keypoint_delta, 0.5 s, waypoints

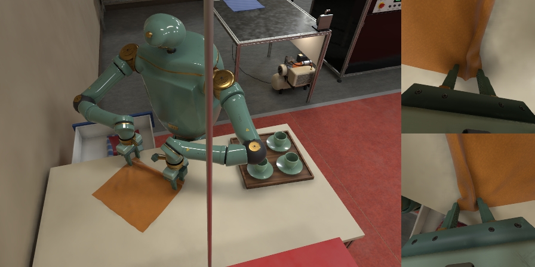R -325 961 841, 0 100 -1, -53 -1 -85, 42. L -117 961 709, 1 100 0, 51 0 86, 42. Base. Camera 1774, -2 69 72, 100 2 0

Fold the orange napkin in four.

R501482499497499500502501507 L500482501500499497504500505 B500500500
